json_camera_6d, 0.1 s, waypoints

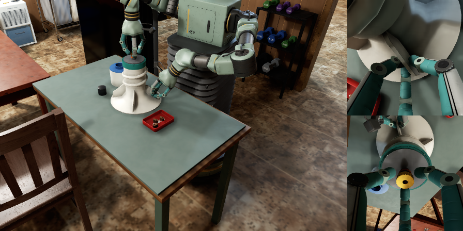R -176 -280 1243, -4 79 61, -75 38 -55, 37, tips 0 -26 146, 22 13 146, -23 13 146. L -94 -104 1365, -61 62 49, 2 -60 80, 1, tips 0 15 145, 4 -1 146, -6 -2 146. Base. Camera 1550, 3 -80 -61
{"right": {"position": [-0.176, -0.280, 1.243], "rotation": [0.663, 0.475, -0.579, -0.748, 0.378, -0.546], "gripper": 0.037, "thumb": [0.000, -0.026, 0.146], "index": [0.022, 0.013, 0.146], "middle": [-0.023, 0.013, 0.146]}, "left": {"position": [-0.094, -0.104, 1.365], "rotation": [-0.793, -0.496, -0.354, 0.023, -0.604, 0.796], "gripper": 0.001, "thumb": [0.000, 0.015, 0.145], "index": [0.004, -0.001, 0.146], "middle": [-0.006, -0.002, 0.146]}, "base": [0.000, 0.000, 0.000]}

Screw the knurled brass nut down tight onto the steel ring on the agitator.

{"right": {"position": [-0.176, -0.280, 1.243], "rotation": [0.974, 0.163, -0.156, -0.223, 0.587, -0.778], "gripper": 0.028, "thumb": [0.000, -0.021, 0.147], "index": [0.019, 0.011, 0.146], "middle": [-0.018, 0.010, 0.146]}, "left": {"position": [-0.094, -0.099, 1.368], "rotation": [-0.801, -0.488, -0.347, 0.025, -0.606, 0.795], "gripper": 0.022, "thumb": [0.000, -0.005, 0.134], "index": [-0.025, 0.014, 0.121], "middle": [0.021, 0.012, 0.123]}, "base": [-0.001, 0.000, 0.000]}
